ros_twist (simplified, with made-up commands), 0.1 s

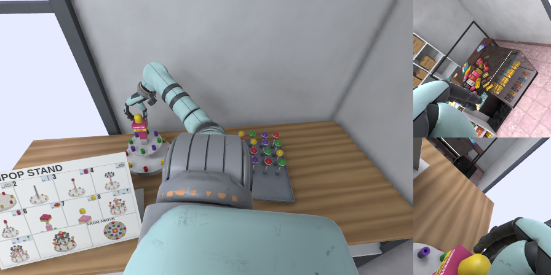R 316 -679 233, 1 -1 -100, 100 -1 1, 36, tips 13 15 105, 20 63 105, 5 64 105. L 415 292 606, 0 0 -100, -100 0 0, 81, tips 13 10 103, 18 -89 104, 3 -90 105. Base. Head -85 44. Camera -1 -83 719, 6 -72 -69, -100 -9 0

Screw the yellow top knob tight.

right_twist: {linear: {x: 0.000, y: 0.000, z: 0.000}, angular: {x: -0.01, y: -0.02, z: 1.02}}
right_gripper: {position: 0.025}
right_thumb: {thumb_x: 0.000, thumb_y: 0.014, thumb_z: 0.000}
right_index: {index_x: 0.000, index_y: -0.013, index_z: 0.000}
right_middle: {middle_x: 0.000, middle_y: -0.013, middle_z: 0.000}
left_twist: {linear: {x: 0.006, y: -0.005, z: -0.001}, angular: {x: 0.00, y: 0.00, z: 0.00}}
left_gripper: {position: 0.081}
left_thumb: {thumb_x: 0.000, thumb_y: 0.000, thumb_z: 0.000}
left_index: {index_x: 0.000, index_y: 0.000, index_z: 0.000}
left_middle: {middle_x: 0.000, middle_y: 0.000, middle_z: 0.000}
cmd_vel: {linear: {x: 0.000, y: 0.000}, angular: {z: 0.00}}
head: {pan: 0.00, tilt: 0.00}
